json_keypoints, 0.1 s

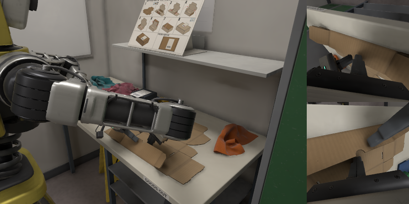R 471 -53 16, -1 44 -90, -7 90 44, 0. L 418 -18 47, 52 -45 -72, 23 89 -39, 0. Base. Camera -51 -666 550, 61 69 -39, 75 -66 0
{"right": {"points": [472.7, -105.5, 124.2, 471.6, -62.0, 11.9, 470.3, -44.0, 20.7]}, "left": {"points": [355.6, 35.9, 133.9, 420.4, -9.6, 43.2, 415.8, -27.4, 51.0]}, "base": [0.0, 0.0, 0.000]}

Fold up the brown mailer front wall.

{"right": {"points": [472.5, -105.2, 116.2, 471.3, -64.6, 2.6, 469.6, -42.1, 13.4]}, "left": {"points": [331.0, 35.6, 149.8, 395.7, -9.3, 58.7, 391.1, -27.5, 66.7]}, "base": [0.0, 0.1, 0.000]}
